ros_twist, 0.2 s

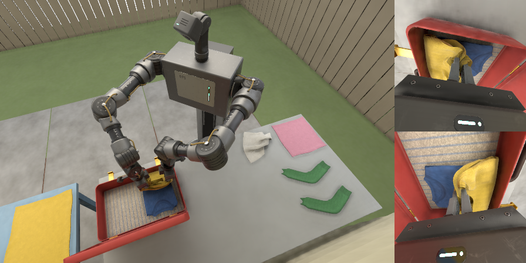R 585 -89 125, 2 9 -100, -58 -81 -9, 7. L 499 -2 125, 19 -7 -98, 71 70 8, 7. Base. Camera 776 348 1146, -50 -27 -82, -44 90 -3

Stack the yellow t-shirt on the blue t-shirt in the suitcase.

right_twist: {linear: {x: 0.043, y: 0.045, z: -0.043}, angular: {x: 0.04, y: -0.04, z: -0.03}}
right_gripper: {position: 0.004}
left_twist: {linear: {x: 0.050, y: 0.043, z: -0.046}, angular: {x: 0.05, y: 0.01, z: 0.00}}
left_gripper: {position: 0.008}
cmd_vel: {linear: {x: 0.000, y: 0.000}, angular: {z: 0.00}}
